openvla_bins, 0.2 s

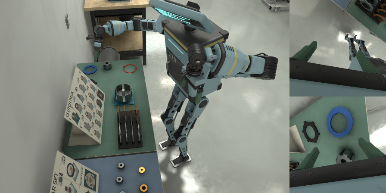R -375 -305 1867, -18 92 36, -7 -37 92, 110. L 206 -18 1093, 1 70 71, -43 -64 64, 110. Base. Camera 1217, -1 -70 -71

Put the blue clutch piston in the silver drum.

127 129 128 130 129 127 255 128 128 128 128 128 128 255 128 128 128
